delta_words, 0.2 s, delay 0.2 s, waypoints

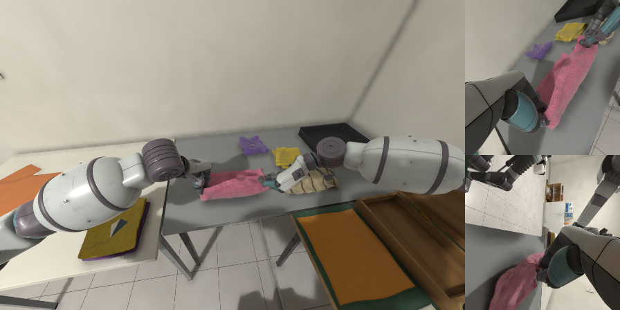R 130 495 396, -60 63 49, -63 0 -77, 0, tips 20 48 153, 29 61 154, 7 61 153. L -115 495 357, -3 100 -7, -36 -8 -93, 0, tips 22 -47 153, 31 -62 155, 5 -59 153. Base. Head -10 42. Camera 1415, 0 67 74, 100 0 0

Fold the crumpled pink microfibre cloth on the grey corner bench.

R right 4 down 18 near 19 cw 1 tipright 1t506536484i499476489m500491496 L right 3 down 18 near 19 cw 1t504465484i497524488m502510495 B500500500 E500500
